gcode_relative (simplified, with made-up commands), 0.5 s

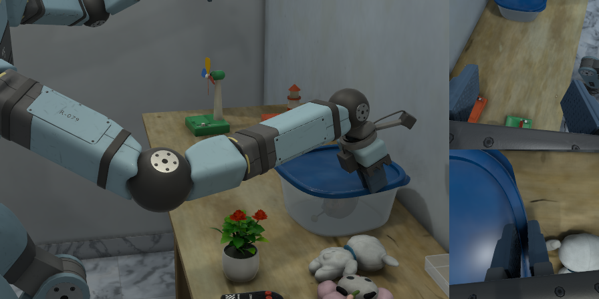R 825 -295 122, 40 9 -91, 22 -98 0, 13. L 655 285 397, 18 -76 -62, -98 -20 -4, 94. Camera 289 -1543 725, 18 91 -37, 98 -19 0

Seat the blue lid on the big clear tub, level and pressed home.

T1 G91 G1 X-0.3 Y-0.1 Z-3.1 A-0.1 B-0.1 C-0.1 S33.6
T2 G91 G1 X0.0 Y-0.1 Z0.0
